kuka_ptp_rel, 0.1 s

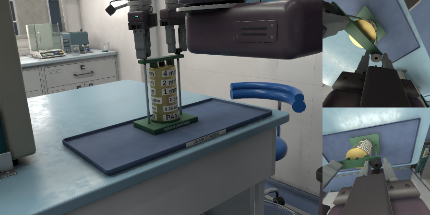R joints -16 22 46 69 0 44 14, 476 -72 249, -1 0 -100, 3 -100 0, 38. L joints -17 29 32 79 0 40 -125, 478 59 247, 0 -1 -100, -62 78 -1, 38. Torso joints 864. Base. Camera -346 617 351, 77 -57 -27, -61 -79 -6

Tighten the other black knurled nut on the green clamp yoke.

R: PTP_REL {A1 -0.07, A2 0.20, A3 -0.15, A4 0.06, A5 -0.08, A6 -0.10, A7 -11.89}
L: PTP_REL {A1 -0.01, A2 0.04, A3 -0.09, A4 0.01, A5 -0.08, A6 0.17, A7 12.26}
